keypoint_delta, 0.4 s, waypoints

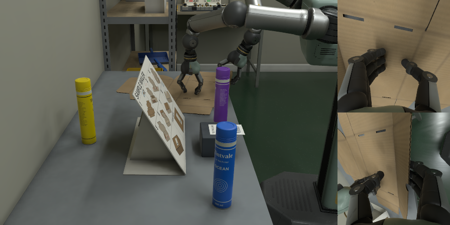R 270 560 1684, -47 87 13, 85 48 -21, 48, tips 0 -32 145, 23 34 147, 0 34 147, -23 34 147. L 101 604 1633, 3 100 0, -99 3 11, 36, tips 0 27 143, 23 -26 146, 0 -27 146, -23 -26 146. Base. Camera 624, 0 40 91, 100 1 0

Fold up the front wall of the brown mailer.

R406476523554538486534502490t500500500i500494499m500494499r500494499 L502512499496500501509498499t500504502i500497501m500497501r500497501 B500500500
